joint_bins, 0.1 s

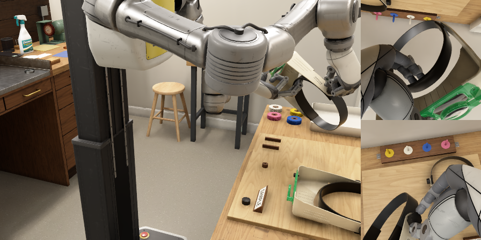R joints 69 41 -59 108 74 -82 118, 628 -2 1152, -31 61 -73, 71 -37 -60, 8, tips 16 33 134, 17 66 135, 7 48 68, -11 47 60. L joints 21 18 -69 115 -66 -96 -61, 502 109 1151, 66 60 46, -73 35 59, 66, tips 12 -8 134, 26 -89 135, 7 -92 135, -11 -47 60. Torso joints 881. Base. Camera 571 -1009 1466, -33 85 -40, 93 36 0

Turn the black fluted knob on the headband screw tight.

132 123 129 116 142 117 141 0 128 128 128 128 128 128 128 128 128 128 128 128 128 128 128 128 128 128 128 127 128 128 128 128 128 128 128 128 128 128 128 128 128 128 128 128
